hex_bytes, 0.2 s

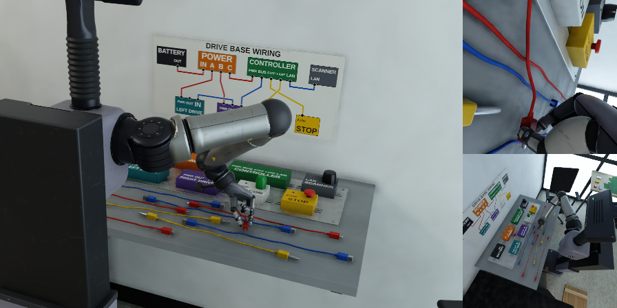R 75 706 1211, 16 75 -65, 90 15 40, 0, tips 25 37 102, 12 54 106, 6 38 53, -8 36 46. Base. Camera 735, 2 38 92, 100 -5 0

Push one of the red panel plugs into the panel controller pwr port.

81E80882E800800800FFF8008008007FC813807800800800800800800800800800
